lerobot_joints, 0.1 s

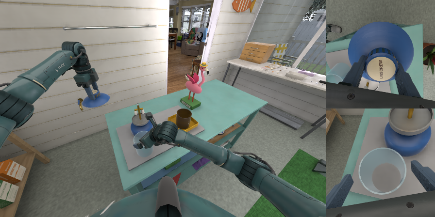R joints 43 13 -66 104 -149 67 21, 444 106 142, 40 54 -74, 80 -60 0, 110. L joints 85 38 -63 51 -109 106 107, 594 378 299, 0 1 -100, 99 13 0, 52. Torso joints 465. Base. Camera 115 3 604, 77 2 -63, 3 -100 0
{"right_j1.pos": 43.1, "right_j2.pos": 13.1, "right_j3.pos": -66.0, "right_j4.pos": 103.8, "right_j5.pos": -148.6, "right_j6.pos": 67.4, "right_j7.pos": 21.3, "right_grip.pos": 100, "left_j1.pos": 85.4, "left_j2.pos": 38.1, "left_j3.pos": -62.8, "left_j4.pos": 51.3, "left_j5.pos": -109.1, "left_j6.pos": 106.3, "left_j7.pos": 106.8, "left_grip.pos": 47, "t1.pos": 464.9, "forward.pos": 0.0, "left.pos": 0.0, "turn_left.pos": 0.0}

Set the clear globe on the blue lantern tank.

{"right_j1.pos": 42.0, "right_j2.pos": 11.8, "right_j3.pos": -67.0, "right_j4.pos": 99.4, "right_j5.pos": -149.9, "right_j6.pos": 63.8, "right_j7.pos": 20.2, "right_grip.pos": 100, "left_j1.pos": 85.4, "left_j2.pos": 38.1, "left_j3.pos": -62.8, "left_j4.pos": 51.5, "left_j5.pos": -109.1, "left_j6.pos": 106.4, "left_j7.pos": 106.9, "left_grip.pos": 38, "t1.pos": 465.0, "forward.pos": 0.1, "left.pos": 0.0, "turn_left.pos": 0.0}
